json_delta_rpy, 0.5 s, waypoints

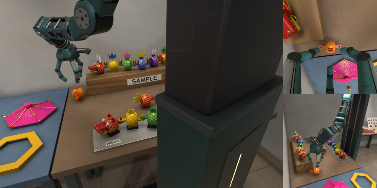R 537 132 901, 0 0 -100, -56 83 0, 65, tips 0 -41 152, 36 21 153, -35 20 153. Base. Camera -254 266 1187, 74 -48 -47, -57 -82 -5

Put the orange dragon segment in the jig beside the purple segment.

{"arm": {"position": {"x": -1.2, "y": 2.2, "z": -0.2}, "rotation": {"roll": -0.1, "pitch": -0.1, "yaw": 0.0}, "thumb": {"thumb_x": 0.0, "thumb_y": 0.2, "thumb_z": 0.0}, "index": {"index_x": 0.3, "index_y": 0.0, "index_z": 0.0}, "middle": {"middle_x": 0.0, "middle_y": -0.1, "middle_z": 0.0}}, "base": {"forward": -0.2, "left": 0.0, "turn_left": 0.2}}
